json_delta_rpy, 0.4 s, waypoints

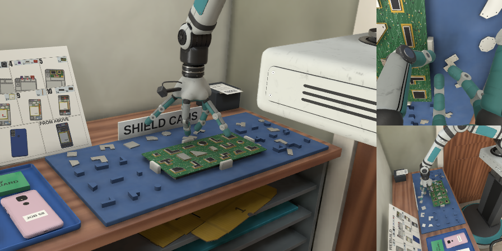R 626 -139 57, -1 0 -100, 48 -88 -1, 30, tips 0 -23 147, 112 -37 130, 13 18 147, -14 19 147, -113 -37 129. Base. Camera -129 623 474, 66 -66 -36, -69 -72 5

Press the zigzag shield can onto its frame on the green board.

{"arm": {"position": {"x": 28.5, "y": -17.0, "z": -22.2}, "rotation": {"roll": -0.2, "pitch": -0.2, "yaw": 15.0}, "thumb": {"thumb_x": 0.0, "thumb_y": -0.1, "thumb_z": 0.0}, "index": {"index_x": 0.3, "index_y": -0.2, "index_z": -0.3}, "middle": {"middle_x": 0.1, "middle_y": 0.3, "middle_z": 0.1}, "ring": {"ring_x": 0.1, "ring_y": -0.3, "ring_z": -0.1}, "little": {"little_x": -0.1, "little_y": -0.1, "little_z": -0.1}}, "base": {"forward": 0.2, "left": -0.1, "turn_left": 0.0}}
